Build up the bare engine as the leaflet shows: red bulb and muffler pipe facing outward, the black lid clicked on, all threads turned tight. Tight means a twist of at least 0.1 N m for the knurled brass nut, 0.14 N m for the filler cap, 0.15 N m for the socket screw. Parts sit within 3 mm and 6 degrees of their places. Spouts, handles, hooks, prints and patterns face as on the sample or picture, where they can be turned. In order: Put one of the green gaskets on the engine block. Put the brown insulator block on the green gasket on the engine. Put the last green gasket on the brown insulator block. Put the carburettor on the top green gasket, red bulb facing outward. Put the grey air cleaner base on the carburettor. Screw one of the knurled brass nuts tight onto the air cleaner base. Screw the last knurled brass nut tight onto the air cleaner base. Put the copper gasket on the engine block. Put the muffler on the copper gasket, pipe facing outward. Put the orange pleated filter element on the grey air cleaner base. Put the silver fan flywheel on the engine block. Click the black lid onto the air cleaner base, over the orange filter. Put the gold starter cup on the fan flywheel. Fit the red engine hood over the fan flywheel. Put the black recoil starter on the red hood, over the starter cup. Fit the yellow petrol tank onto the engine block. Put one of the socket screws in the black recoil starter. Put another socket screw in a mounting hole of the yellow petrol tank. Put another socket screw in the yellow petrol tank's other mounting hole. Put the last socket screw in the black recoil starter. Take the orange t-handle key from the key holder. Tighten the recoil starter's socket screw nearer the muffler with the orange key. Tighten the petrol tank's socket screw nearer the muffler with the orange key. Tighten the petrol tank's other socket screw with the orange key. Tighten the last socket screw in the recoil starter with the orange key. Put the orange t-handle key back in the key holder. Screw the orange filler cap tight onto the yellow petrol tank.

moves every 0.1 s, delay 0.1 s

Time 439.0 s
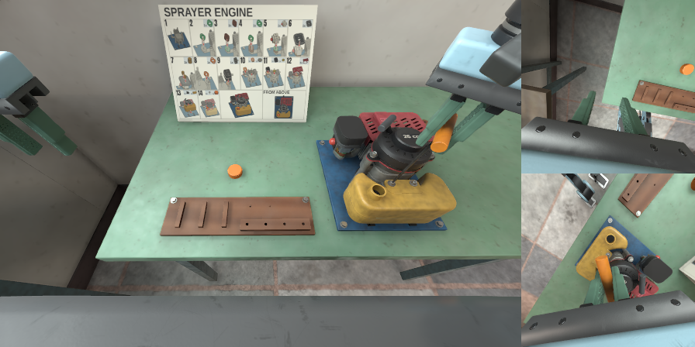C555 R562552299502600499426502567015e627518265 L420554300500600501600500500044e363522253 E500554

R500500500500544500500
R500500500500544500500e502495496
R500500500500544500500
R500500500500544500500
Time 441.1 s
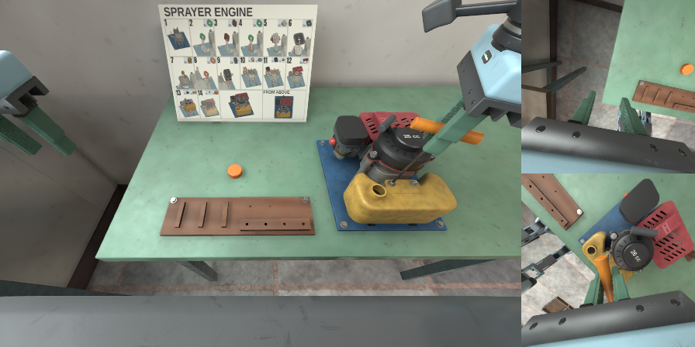C555 R562552299501600500543500590015e628514263 L420553300500600501600500500044e363521253 E500554

R500500500500512500500
hold
R500500500500502500500
hold
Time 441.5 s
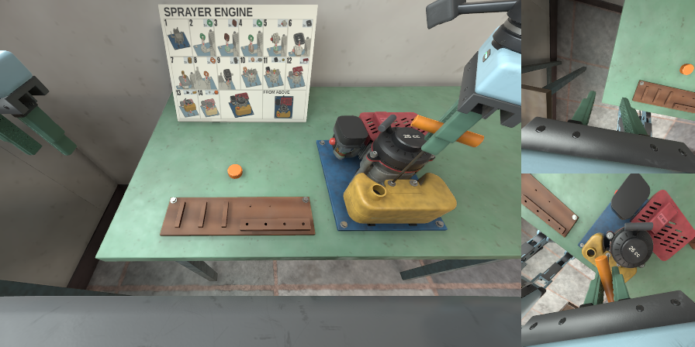C555 R562552299501600500556499583015e628514262 L420553300500600501600500500044e363521253 E500554

hold
R500500500500495500500
R500499500500490500500
R499496500500492500500
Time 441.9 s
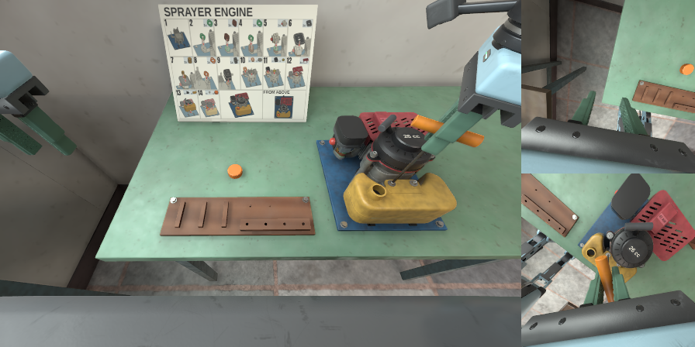C555 R562552299501600500554499584015e628514263 L420553300500600501600500500044e363521253 E500554

R499493500
R500495500
R500498500
hold
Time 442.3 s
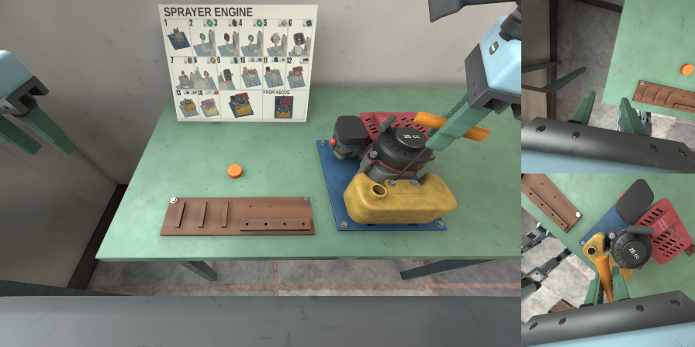C555 R562550299501600500548499588015e627513263 L420553300500600501600500500044e363521253 E500554

hold
R500487500
R500474500500497500500e495488500
R498466502500484500500e492484502
R496467504500470500500e490488506
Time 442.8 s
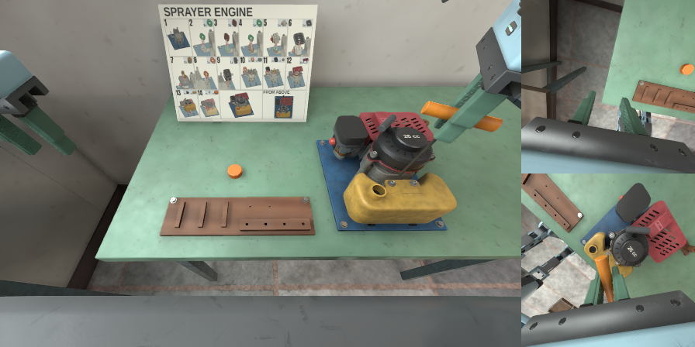C555 R562544299501600500546499589015e626511263 L420553300500600501600500500044e363521253 E500554

R495479506500458500500e490496510
R495492507500451500500e492503511
R494499508500448500500e494506511
R494500508500448500500e493505511
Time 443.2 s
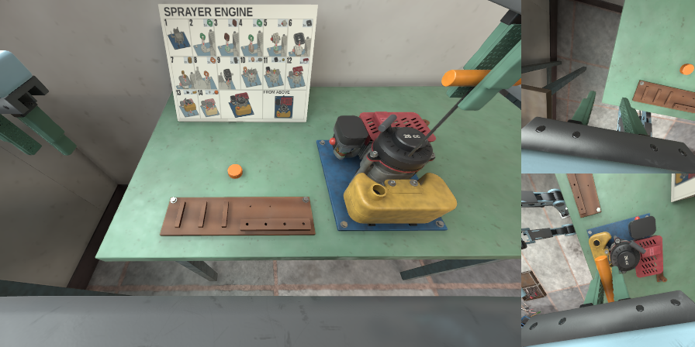C555 R560534301501600500489501599015e622508267 L420553300500600501600500500044e363521253 E500554

R494500507500448500500
R494501507501448500500
R494501508501447501500e493504509
R495500508500447500500e494498505
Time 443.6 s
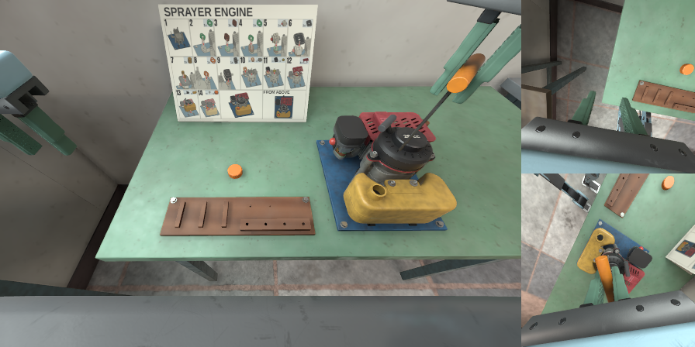C555 R557534305501600500422501562015e619512272 L420553300500600501600500500044e363521253 E500554

R494499507500448500500e493498506
R494501507500448500500e494494503
R494506508501448499500e496491499
R495510507501451500500e497499502
